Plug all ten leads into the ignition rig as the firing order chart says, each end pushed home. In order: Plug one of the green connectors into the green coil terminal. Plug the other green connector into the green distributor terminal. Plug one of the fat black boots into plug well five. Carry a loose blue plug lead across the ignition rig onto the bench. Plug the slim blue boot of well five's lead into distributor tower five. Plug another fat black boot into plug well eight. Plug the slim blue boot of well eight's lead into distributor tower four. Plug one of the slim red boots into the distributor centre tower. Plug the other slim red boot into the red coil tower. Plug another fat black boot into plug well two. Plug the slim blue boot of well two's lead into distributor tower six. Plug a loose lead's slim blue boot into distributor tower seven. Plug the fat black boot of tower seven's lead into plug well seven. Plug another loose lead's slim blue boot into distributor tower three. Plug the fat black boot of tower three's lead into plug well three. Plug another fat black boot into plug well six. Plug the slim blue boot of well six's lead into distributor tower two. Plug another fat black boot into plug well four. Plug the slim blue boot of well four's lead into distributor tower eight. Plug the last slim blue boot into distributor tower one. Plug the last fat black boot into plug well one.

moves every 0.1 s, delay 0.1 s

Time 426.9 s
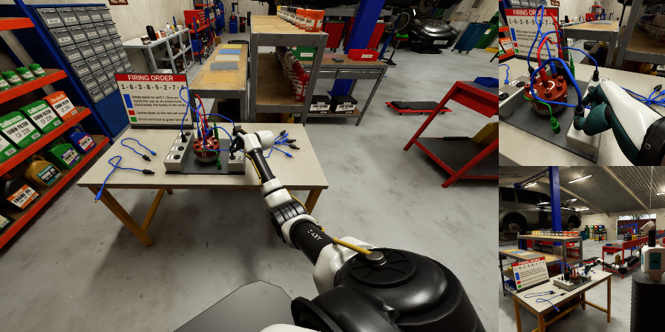C543 R484629418440579509499488599006t515532623i515563625m507545563r490543556l478542551e532613312 E470542

R500504496
R500504498503500501500
R499504499
R499504499
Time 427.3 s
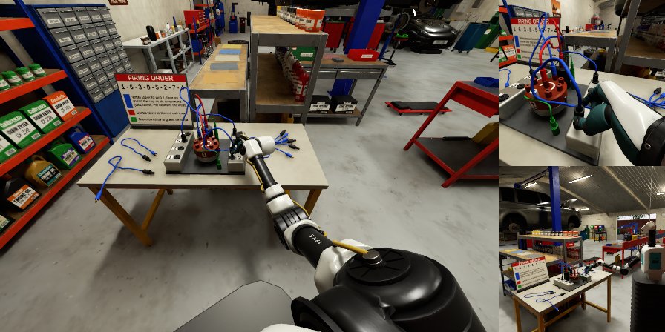C543 R484631418438577515500480598006t515532623i515563625m507545563r490543556l478542551e533615310 E470542

R500505499
R500506499
hold
hold
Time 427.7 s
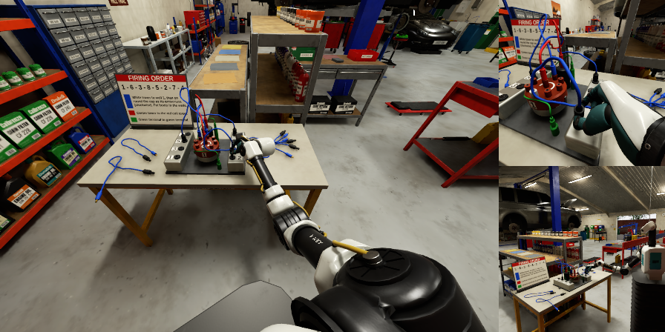C543 R484631419437576516500479598006t515532623i516563625m507545563r490543556l478542551e533615310 E470542

R499503499
R499500499
R499496499
R499494498
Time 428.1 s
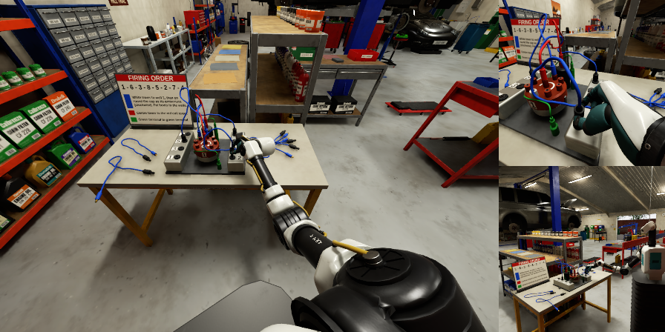C543 R484631418438577515500480598006t515532624i516563625m507545563r490543556l478542551e533615310 E470542

R499493498
hold
hold
hold
